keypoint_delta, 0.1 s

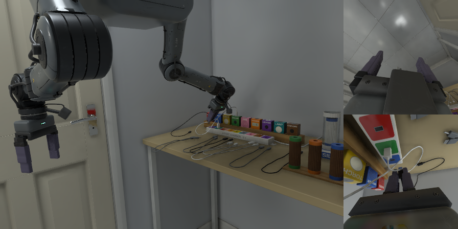R 207 292 1393, -36 82 44, -77 1 -64, 15. L -378 232 659, 0 100 0, 24 0 97, 94. Base. Camera 375, -1 18 98, 100 6 0

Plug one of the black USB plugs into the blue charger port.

R502513499489500492511499511 L500500500 B500500500
